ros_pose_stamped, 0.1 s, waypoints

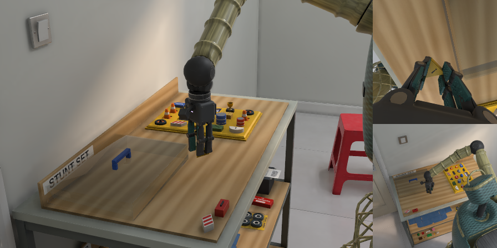R 648 120 893, 1 1 -100, 76 -65 0, 29. Camera 296 1398 1512, 27 -88 -38, -96 -28 -3
pose: {position: {x: 0.6481, y: 0.1196, z: 0.8927}, orientation: {x: -0.908, y: -0.418, z: -0.004, w: 0.002}}
gripper: {position: 0.0293}

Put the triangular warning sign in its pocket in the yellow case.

pose: {position: {x: 0.6736, y: 0.0330, z: 0.8927}, orientation: {x: -0.996, y: -0.091, z: -0.002, w: 0.000}}
gripper: {position: 0.0206}
